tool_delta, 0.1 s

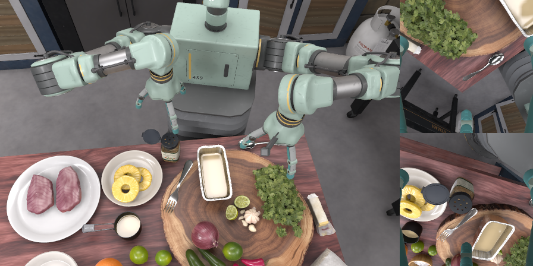R -84 816 569, 0 100 0, 99 0 -13, 142, tips 0 -82 147, 71 41 147, -71 41 147. L 215 775 416, 0 100 0, -99 0 12, 142, tips 0 82 147, 71 -41 147, -71 -41 147. Camera 1019, 2 86 51, 100 -2 0

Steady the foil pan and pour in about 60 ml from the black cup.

R500500519500500500500 L500500519
